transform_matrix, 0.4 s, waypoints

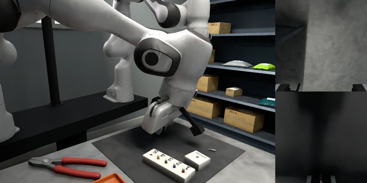R 662 -52 16, -33 -3 -94, 9 -100 0, 4. L 572 314 165, 0 0 -100, 0 100 0, 80. Camera 966 -484 270, -65 71 -26, 74 68 0
right matrix: 0.938 0.088 -0.334 0.662 0.082 -0.996 -0.032 -0.052 -0.336 0.003 -0.942 0.016; gripper: 0.004
left matrix: -1.000 0.001 0.000 0.572 0.001 1.000 0.000 0.314 0.000 0.000 -1.000 0.165; gripper: 0.080

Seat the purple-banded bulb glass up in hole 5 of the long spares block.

right matrix: 0.990 -0.131 0.056 0.675 -0.130 -0.991 -0.022 -0.083 0.058 0.015 -0.998 0.045
left matrix: -1.000 0.000 0.000 0.572 0.000 1.000 0.000 0.315 0.000 0.000 -1.000 0.166
